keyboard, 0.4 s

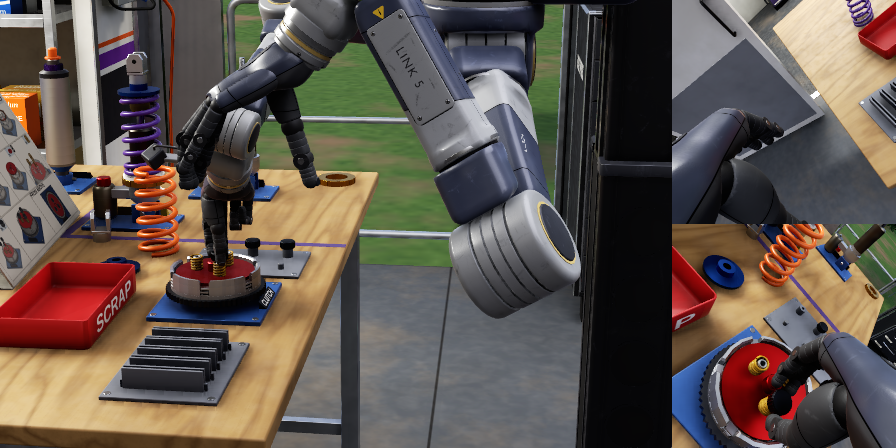R -178 512 1564, 0 100 1, -17 -1 99, 25, tips 13 27 124, 24 67 125, 6 67 125, -9 40 61, -21 40 55. L -87 275 1087, 0 100 0, 99 0 -15, 96, tips 15 12 123, 21 -106 124, 4 -106 125, -13 -107 122, -28 -104 102. Base. Camera 603, 0 29 96, 100 1 0

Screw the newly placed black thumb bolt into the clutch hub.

R> w1 q48 z2 thumb 1 -1 1 middle 1 2 1 ring 0 0 2 little 0 0 3
